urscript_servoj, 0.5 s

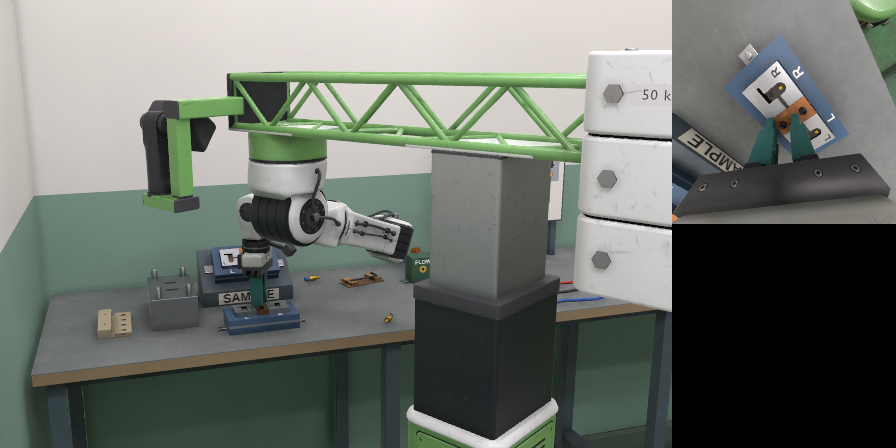R joints 88 70 -86 110 -107 101 168, 677 -213 881, -1 0 -100, -52 85 0, 21. Torso joints 379. Base. Camera -636 894 1455, 67 -71 -22, -73 -69 -1
servoj([1.5317, 1.2249, -1.4962, 1.9114, -1.8744, 1.7593, 2.9294])
rq_move(199)
set_torso([0.379])
set_base([0.000, 0.000, 0.0000])

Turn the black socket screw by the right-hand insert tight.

servoj([1.5278, 1.2405, -1.4759, 1.9188, -1.8521, 1.7751, 2.9386])
